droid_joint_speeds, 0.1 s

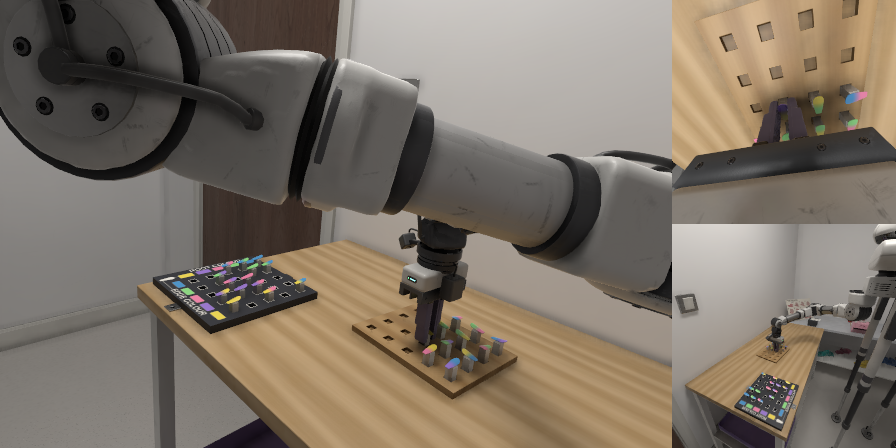R joints 43 79 -101 105 -104 83 -24, 709 91 32, 0 0 -100, 100 -3 0, 12. Torso joints 687. Base. Camera 163 -272 382, 64 72 -27, 76 -64 9

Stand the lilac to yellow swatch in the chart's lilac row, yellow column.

[-0.01, 0.11, 0.16, 0.11, 0.14, 0.14, 0.25, 0.92, 0.000, 0.000, 0.000, 0.00]
